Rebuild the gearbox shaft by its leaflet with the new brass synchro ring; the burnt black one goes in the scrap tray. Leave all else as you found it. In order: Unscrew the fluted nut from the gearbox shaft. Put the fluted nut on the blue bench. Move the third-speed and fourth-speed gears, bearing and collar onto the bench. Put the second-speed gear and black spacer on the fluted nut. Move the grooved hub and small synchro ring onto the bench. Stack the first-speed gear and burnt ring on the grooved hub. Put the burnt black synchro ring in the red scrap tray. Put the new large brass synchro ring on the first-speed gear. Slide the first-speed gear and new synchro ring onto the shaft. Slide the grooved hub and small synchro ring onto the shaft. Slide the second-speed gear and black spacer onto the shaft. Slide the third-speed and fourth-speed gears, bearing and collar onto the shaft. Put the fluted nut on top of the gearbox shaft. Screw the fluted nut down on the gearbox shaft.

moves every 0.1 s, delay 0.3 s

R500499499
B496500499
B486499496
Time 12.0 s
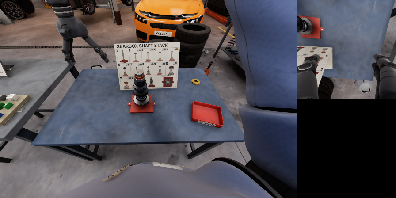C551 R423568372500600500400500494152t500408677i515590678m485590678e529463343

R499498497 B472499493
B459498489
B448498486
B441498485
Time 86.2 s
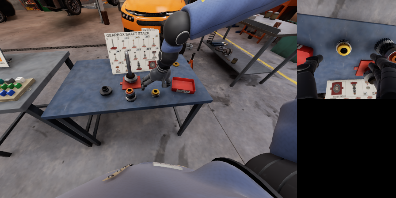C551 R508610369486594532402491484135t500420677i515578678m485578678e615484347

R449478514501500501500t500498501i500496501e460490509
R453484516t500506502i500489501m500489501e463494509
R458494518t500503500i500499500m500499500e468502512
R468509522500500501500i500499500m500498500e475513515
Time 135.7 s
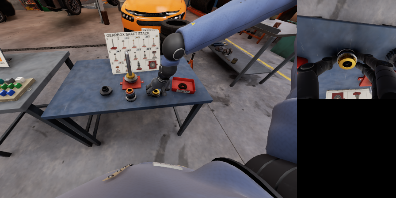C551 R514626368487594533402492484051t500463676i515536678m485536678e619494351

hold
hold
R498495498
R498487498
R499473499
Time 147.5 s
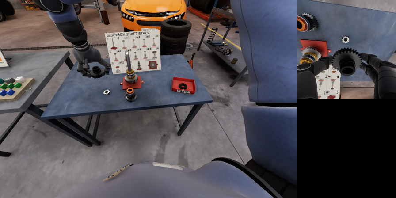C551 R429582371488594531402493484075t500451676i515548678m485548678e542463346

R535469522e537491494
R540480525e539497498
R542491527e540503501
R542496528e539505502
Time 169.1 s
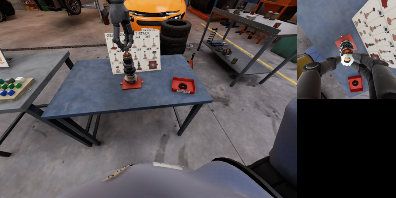C551 R468561398501600503540497592029t500474676i515526677m485525678e537432308

R500502499e502504507
R501506500e505506511
R501508500e506507513
R500508500e505507513
R499507499e505507513
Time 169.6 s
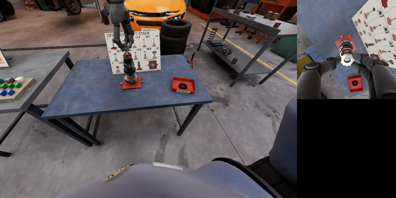C551 R468562398501600503541497591029t500474676i515526677m485525678e538432310

R499506498e504507512
R499503498e502505508
Re500503505
hold
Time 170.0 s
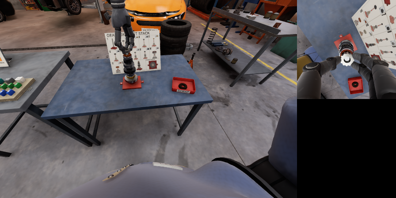C551 R469566399501600503541497591029t500474676i515526677m485525678e541435314

hold
R499501498500522500500
R499501498500544500500
R499501499500554500500
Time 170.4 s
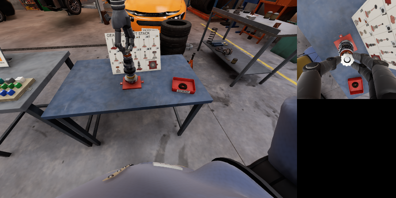C551 R469566399501600503541497591029t500474676i515526677m485525677e541435314

R498501499499555500500
R498501499499555500500
R498501498500555499500
R499500498500555499500e509517522
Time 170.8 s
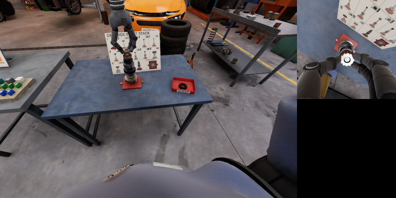C551 R468566399502600502590497544029t500474676i515526677m485525677e547439322

R499501498500555500500
R499501499500555500500
R499500499499555500500e511520522
R499501499499555500500
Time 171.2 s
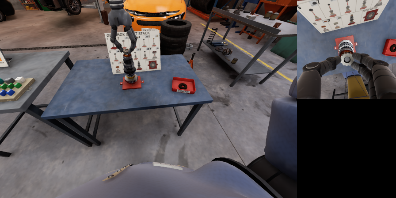C551 R468566399503600500594497467029t500473676i515526677m485525677e552446330

R499500498500555499500
R499500498500554499500
R499501498500553500500e512520519
R499500499500553500500
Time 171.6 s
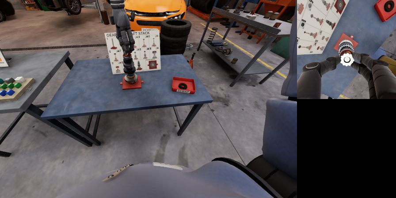C551 R468566399501600498543497410030t500473676i515526677m485525677e558453338

R499500498499553500500
R499500498499552500500e511519516
R499500499500550500500
R499500498500550499500
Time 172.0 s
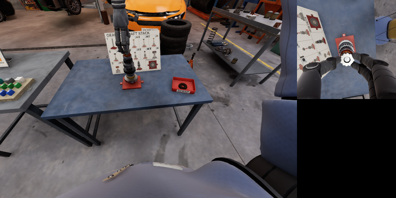C551 R468566400499600498468497405029t500473676i515525677m485524677e564461345

R499500498500550500500e508517513
R499500498500550500500
R499500498500550500500
R499500498500550500500e505515510
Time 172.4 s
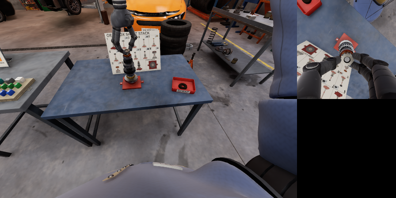C551 R469566399498600499413497450029t500473676i515526677m485525677e568467350

R499500498500550500500
R499500498500549500500e503513508
R499500498499547500500e500501501
R499500498500545500500e497495497
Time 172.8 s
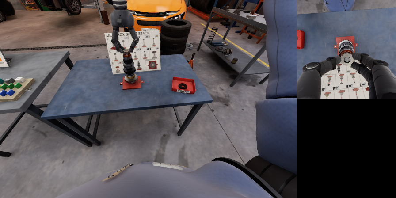C551 R469566399497600501402497520029t500473676i515526677m485525677e571473354

R499500498500537500500t500512496i500491497m500491497e497496497
R499500499500524500500t500501500i500500501m500499500e497494495
R499500499500514500500t500498500i500501500m500501500
R499500499500508500500t500498500i500503500m500503500
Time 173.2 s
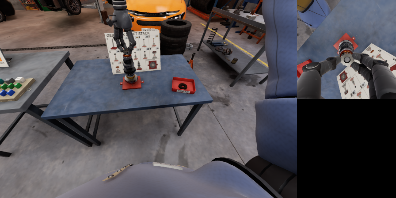C551 R469566399498600502433497574030t500473676i515526677m485525677e571472353

R499501499500502500500t500497500i500504500m500503500
R499499499500496500500t500497500i500504500m500503500
R499498499500483500500
R499498499500466500500m500503500
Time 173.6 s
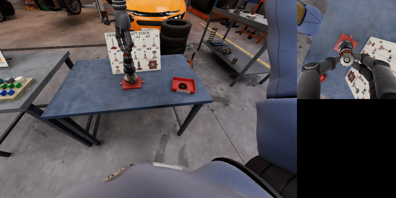C551 R469567399498600502444497583036t500470676i515529678m485528678e570470352

R499499499500454500500t500499500i500501500m500503500
R499499499500451500500t500499500e498491494
R499500499500451500500i500501500
R499499500501450500500t500499500e494488492
